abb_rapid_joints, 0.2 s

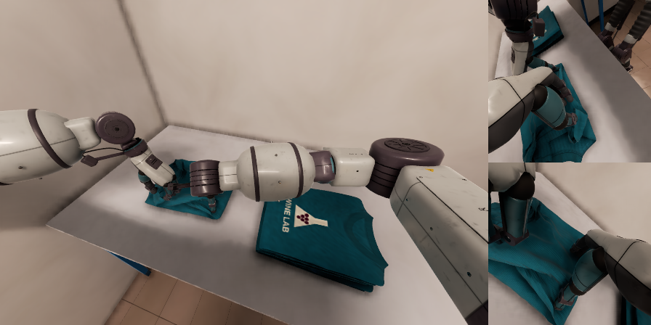R joints 108 14 -98 114 37 -89 97, 599 180 33, 2 0 -100, 99 12 2, 119, tips 21 -12 152, 30 128 154, 6 128 154. L joints 109 79 -87 120 101 -72 -55, 531 358 89, 1 27 -96, 5 96 27, 30, tips 21 -33 153, 29 -83 154, 6 -83 154. Torso joints 405. Base. Head 9 43. Camera 229 12 561, 72 11 -68, 15 -99 0
T_ROB_R: MoveAbsJ [107.6,13.9,-98.1,114.3,36.9,-89.1,96.7], vmax, fine, tool0;
T_ROB_R: g_MoveTo 119.0;
T_ROB_R: Set_thumb [21.0,-11.8,152.4];
T_ROB_R: Set_index [29.8,127.9,153.9];
T_ROB_R: Set_middle [5.5,128.2,154.5];
T_ROB_L: MoveAbsJ [108.6,78.8,-87.1,120.4,101.4,-71.5,-55.0], vmax, fine, tool0;
T_ROB_L: g_MoveTo 30.0;
T_ROB_L: Set_thumb [21.1,-32.9,153.1];
T_ROB_L: Set_index [29.4,-83.2,154.2];
T_ROB_L: Set_middle [6.0,-83.4,154.1];
Set_torso [404.5];
Set_base [0.0,0.0,0.0];
Set_head [8.5,43.0];

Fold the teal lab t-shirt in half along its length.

T_ROB_R: MoveAbsJ [107.3,13.9,-98.2,114.2,36.6,-89.0,96.8], vmax, fine, tool0;
T_ROB_R: g_MoveTo 118.7;
T_ROB_R: Set_thumb [22.0,-11.8,152.4];
T_ROB_R: Set_index [29.8,127.5,153.9];
T_ROB_R: Set_middle [5.6,128.5,154.5];
T_ROB_L: Set_thumb [20.9,-33.0,153.1];
T_ROB_L: Set_index [29.4,-83.4,154.2];
T_ROB_L: Set_middle [6.0,-83.7,153.9];
Set_head [8.5,43.1];
